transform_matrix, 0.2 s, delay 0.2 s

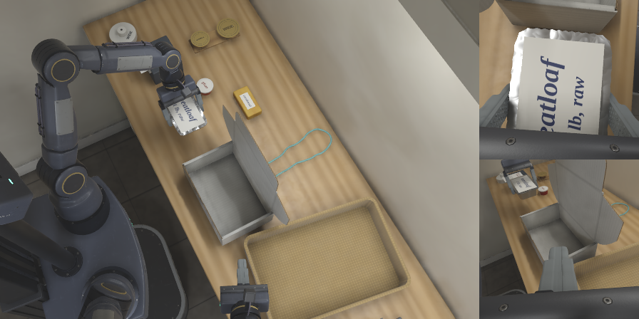R 421 -243 301, 30 84 -45, 94 -34 0, 0. L 452 282 126, 4 -41 -91, -100 -10 0, 98. Base. Camera 305 -428 1571, 16 33 -93, 92 -38 2
right matrix: 0.157 0.940 0.303 0.421 0.427 -0.341 0.837 -0.243 0.890 -0.002 -0.455 0.301; gripper: 0.000
left matrix: 0.091 -0.995 0.037 0.452 -0.908 -0.098 -0.407 0.282 0.409 0.003 -0.913 0.126; gripper: 0.098
base: 0.000 0.000 0.000

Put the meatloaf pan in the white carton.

right matrix: 0.157 0.940 0.303 0.420 0.427 -0.341 0.837 -0.243 0.890 -0.002 -0.455 0.301
left matrix: 0.089 -0.995 0.038 0.463 -0.907 -0.097 -0.410 0.178 0.412 0.002 -0.911 0.130; gripper: 0.094
